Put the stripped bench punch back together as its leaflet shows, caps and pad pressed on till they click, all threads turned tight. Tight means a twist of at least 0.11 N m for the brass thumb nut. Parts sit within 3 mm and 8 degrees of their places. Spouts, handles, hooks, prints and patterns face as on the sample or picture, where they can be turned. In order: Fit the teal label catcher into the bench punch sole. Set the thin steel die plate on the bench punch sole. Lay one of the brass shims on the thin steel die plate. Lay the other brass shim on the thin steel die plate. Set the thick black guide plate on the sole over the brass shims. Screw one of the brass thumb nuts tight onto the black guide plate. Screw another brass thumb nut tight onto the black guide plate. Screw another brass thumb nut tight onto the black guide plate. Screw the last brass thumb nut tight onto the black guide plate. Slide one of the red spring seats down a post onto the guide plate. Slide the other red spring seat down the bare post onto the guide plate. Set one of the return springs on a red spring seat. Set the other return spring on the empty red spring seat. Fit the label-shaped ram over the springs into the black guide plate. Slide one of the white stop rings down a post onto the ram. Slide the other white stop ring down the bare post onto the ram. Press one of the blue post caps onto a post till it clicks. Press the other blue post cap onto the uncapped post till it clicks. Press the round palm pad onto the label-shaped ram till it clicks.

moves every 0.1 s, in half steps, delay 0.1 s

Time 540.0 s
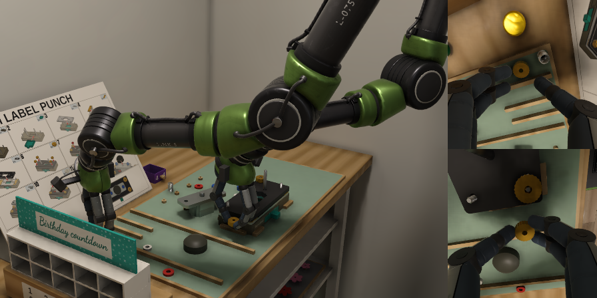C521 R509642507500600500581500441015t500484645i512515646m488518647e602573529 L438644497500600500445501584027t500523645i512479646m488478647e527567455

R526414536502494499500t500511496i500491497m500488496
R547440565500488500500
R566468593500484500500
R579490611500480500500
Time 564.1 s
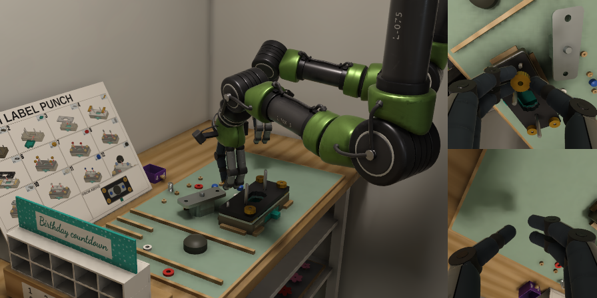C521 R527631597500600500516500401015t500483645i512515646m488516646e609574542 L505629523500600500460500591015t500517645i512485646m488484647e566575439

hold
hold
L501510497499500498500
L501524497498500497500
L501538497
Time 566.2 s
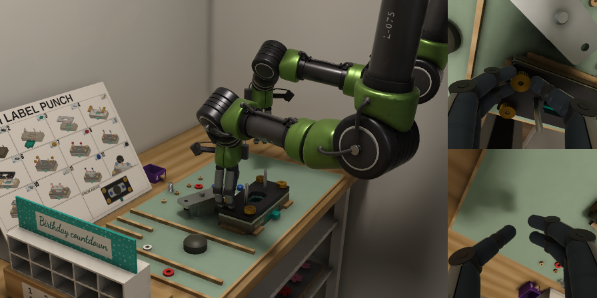C521 R528631596500600500516500401015t500483645i512515646m488516646e609574542 L506641523500600499528501596015t500517645i512484646m488484646e561575445

hold
Lt500496499i500504499m500504499
L505498497503502501500t500500501i500501500m500501500
L515498493t500501500i500498500m500499500
L521500492t500501500m500498500
L513500506
L492498521
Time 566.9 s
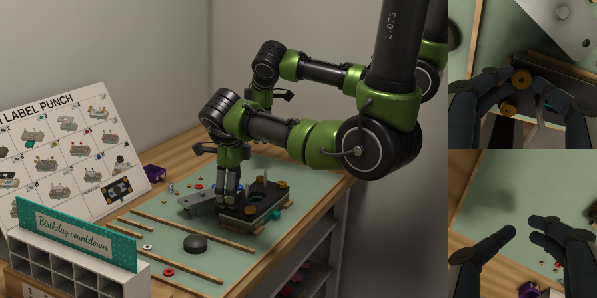C521 R527631597500600500516500401015t500483645i512515646m488516646e609574542 L507641522500600500529500596019t500519646i512481647m488483647e562575444

L463498520
L445498505i500505499
L468498482i500506498m500503499
L508498467i500502499m500505498
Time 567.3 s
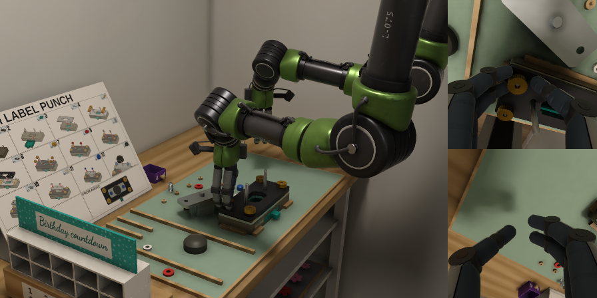C521 R528630596500600500516500401015t500483645i512515646m488516646e609574542 L503641524500600500529500596022t500519646i512481647m488478648e559575447

L552500471i500499500m500502499
L566498490
L541500513m500499501
L492498533t500496498
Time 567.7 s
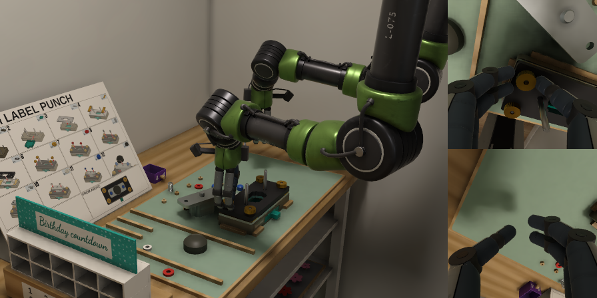C521 R527631597500600500516500401015t500483645i512515646m488516646e609575542 L507641521500600500529500596023t500523646i512482646m488482646e563575443

L448498529t500499499
L434500510
L464500482i500506499
L510498466i500502500m500504499
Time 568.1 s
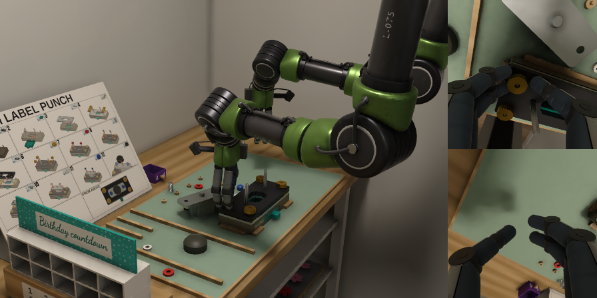C521 R528631596500600500516500401015t500483645i512515646m488516646e608574542 L503641524500600500529500596023t500519645i512480647m488478648e559575447

L554498470m500502499
L568498489
L541500513
L492500533
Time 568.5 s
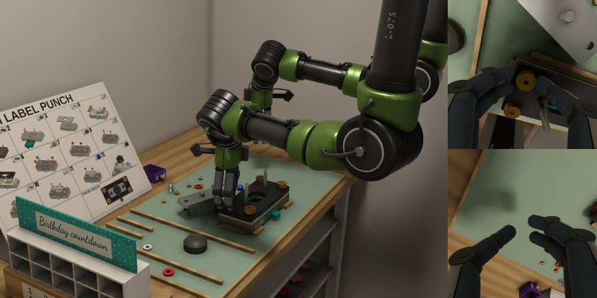C521 R527631597500600500516500401015t500483645i512515646m488516646e609575542 L507641521500600500529500596024t500523646i512481647m488481647e563575443

L448500529t500499500
R497502502 L434500510
L464500482
L510498466
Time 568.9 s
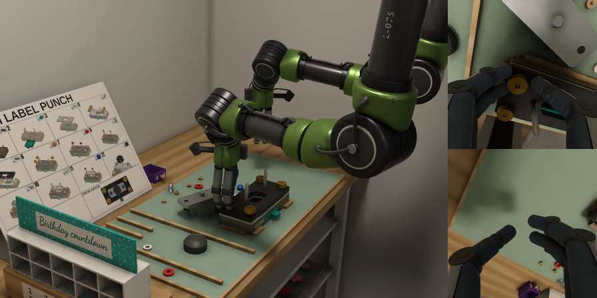C521 R527631596500600500516500401015t500483645i512515646m488516646e608574542 L503641524500600500529500596023t500519645i512480647m488478647e559575447

L554498470
L568496489
L539500514
L492500533
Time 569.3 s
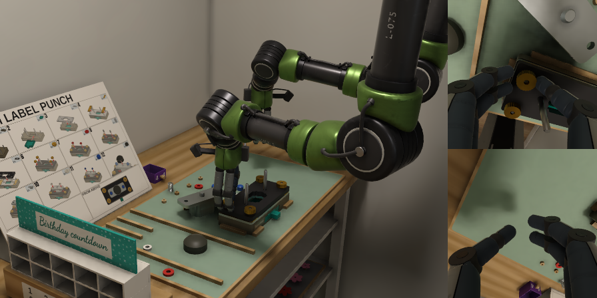C521 R527631597500600500516500401015t500483645i512515646m488516646e609575542 L507641521500600500529500596024t500523646i512481647m488481647e563575443

L448500529t500499500
L435500512
L464500482
L510498466
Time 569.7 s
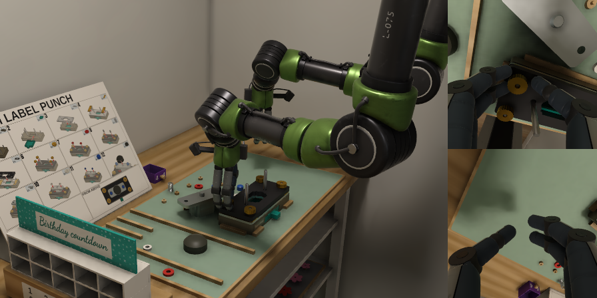C521 R527631596500600500516500401015t500483645i512515646m488516646e608574542 L503641524500600500529500596024t500520645i512480647m488478647e559575447

L553498468
L568496489
L539500514
L492500533t500496499
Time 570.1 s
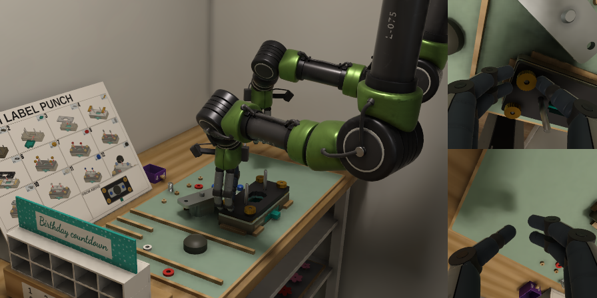C521 R527631597500600500516500401015t500483645i512515646m488516646e609575542 L507641521500600500529500596025t500523646i512481647m488481647e563575443

L448500529t500499500
L435500512
L466500483
L508498467
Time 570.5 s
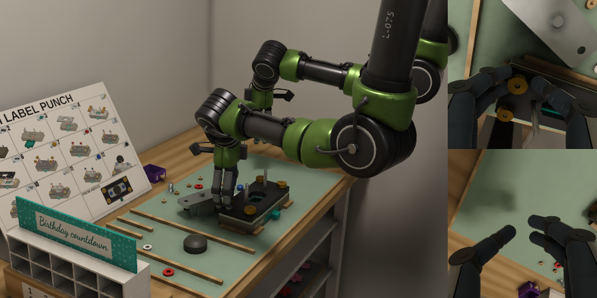C521 R527631596500600500516500401015t500483645i512515646m488516646e608574542 L503641524500600500529500596024t500520646i512480647m488478647e559575447

L543498471
L550498490
L539500499
L518500503t500495499
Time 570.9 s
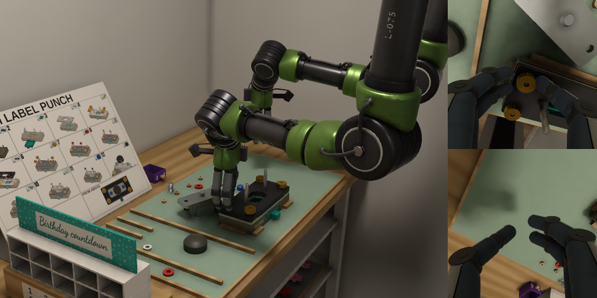C521 R527631597500600500516500401015t500483645i512515646m488516646e609575542 L506641521500600500529500596025t500524647i512481647m488481647e562575443

Lt500498499
hold
Lt500501500
hold
